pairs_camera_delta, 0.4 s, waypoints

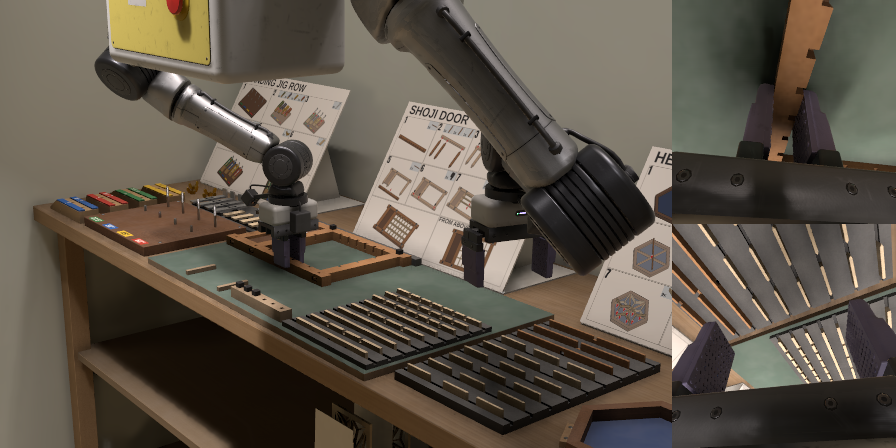R 232 62 1362, 1 96 27, -93 10 -35, 94. L -84 60 1817, 0 96 27, 81 -16 57, 19. Base. Camera 581, -1 -96 -27

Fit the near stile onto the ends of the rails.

R: position x=+1 y=+0 z=+0 | L: position x=+0 y=+0 z=+0 grip=+15 | base forward=+0 left=+0 turn_left=+0.0
